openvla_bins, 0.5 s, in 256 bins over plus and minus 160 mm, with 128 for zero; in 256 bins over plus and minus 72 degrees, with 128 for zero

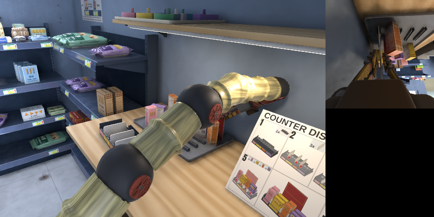R 276 30 1036, -46 36 81, -80 23 -55, 17. Base. Camera 565, 2 -92 -39

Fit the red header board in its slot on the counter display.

124 131 134 128 128 128 33 128 128 128
